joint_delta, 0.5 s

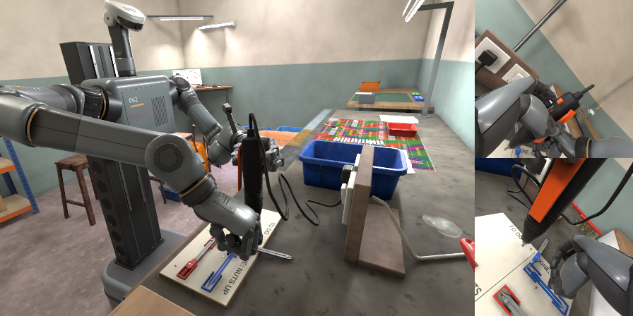R joints 73 85 -84 101 79 -39 30, 649 -348 37, -2 0 -100, 98 19 -2, 0, tips 17 38 108, 24 49 108, 6 44 69, -13 42 61. L joints 48 2 -47 76 -12 -21 137, 642 -258 188, 14 -99 -4, -99 -14 -1, 40, tips 16 -18 124, 26 -75 124, 6 -75 125, -13 -39 59. Torso joints 499. Base. Camera 816 -664 370, -42 83 -37, 90 43 -5

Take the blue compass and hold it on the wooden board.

R500501500502499500501501t501502499i500499500m500500500r500500499 L500501500502499500500485t503481497i499510498m500508498r500499500 B500500500
